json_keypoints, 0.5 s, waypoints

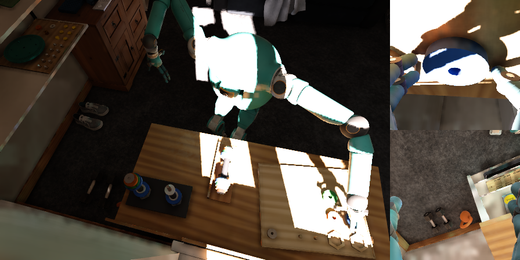R 225 -435 190, 0 -1 -100, 0 100 -1, 126, tips 0 -75 146, 12 74 147, -12 74 147. L 326 821 29, -7 47 -88, -97 -24 -6, 88, tips 0 53 146, 12 -52 147, -12 -51 147. Base. Camera 835 304 1181, -37 -30 -88, -57 82 -4
{"right": {"points": [225.4, -433.7, 309.9, 224.8, -507.9, 190.7, 224.9, -361.9, 189.2], "thumb": [0.0, -74.9, 145.6], "index": [11.5, 73.7, 146.7], "middle": [-11.5, 73.7, 146.7]}, "left": {"points": [334.2, 764.4, 134.2, 274.1, 807.6, 25.5, 378.3, 833.7, 31.5], "thumb": [0.0, 52.9, 145.5], "index": [11.5, -52.0, 146.8], "middle": [-11.5, -51.5, 146.6]}, "base": [0.0, 0.0, 0.000]}

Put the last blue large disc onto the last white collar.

{"right": {"points": [225.5, -433.6, 309.9, 224.9, -507.9, 190.7, 225.0, -361.8, 189.2], "index": [11.5, 73.6, 146.8], "middle": [-11.5, 73.6, 146.8]}, "left": {"points": [334.3, 764.4, 134.4, 285.2, 810.3, 26.3, 367.4, 830.9, 31.0], "thumb": [0.0, 39.9, 145.2], "index": [11.5, -39.7, 146.8], "middle": [-11.5, -38.2, 146.1]}, "base": [0.0, -0.3, 0.000]}
